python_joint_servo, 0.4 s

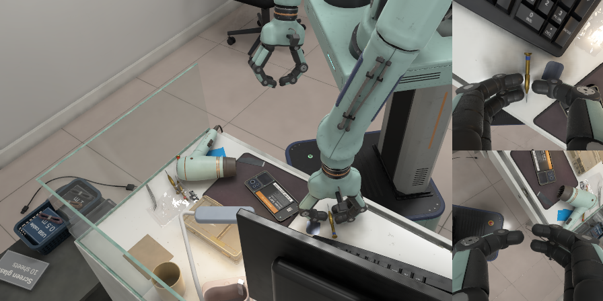R joints -78 49 -28 126 56 13 -13, 348 190 165, 19 28 -94, 97 11 23, 11, tips 0 -18 158, 15 16 160, -15 16 160. L joints 69 31 14 130 -88 20 -162, 276 530 7, 0 -1 -100, 100 2 0, 12, tips 0 18 159, 15 -16 160, -15 -17 160. Torso joints 534. Camera 476 1134 886, 3 -71 -71, -99 7 -11
right.servo_j([-1.368, 0.850, -0.493, 2.207, 0.985, 0.222, -0.225])
right.gripper.move(0.011)
right.move_thumb(0.000, -0.018, 0.158)
right.move_index(0.015, 0.016, 0.160)
right.move_middle(-0.015, 0.016, 0.160)
left.servo_j([1.200, 0.546, 0.251, 2.272, -1.530, 0.357, -2.822])
left.gripper.move(0.012)
left.move_thumb(0.000, 0.018, 0.159)
left.move_index(0.015, -0.016, 0.160)
left.move_middle(-0.015, -0.017, 0.160)
torso.move(0.534)

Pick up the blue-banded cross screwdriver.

right.servo_j([-1.369, 0.851, -0.494, 2.206, 0.984, 0.224, -0.224])
right.move_index(0.015, 0.017, 0.160)
right.move_middle(-0.015, 0.017, 0.160)
left.servo_j([1.190, 0.562, 0.236, 2.267, -1.568, 0.350, -2.781])
left.gripper.move(0.013)
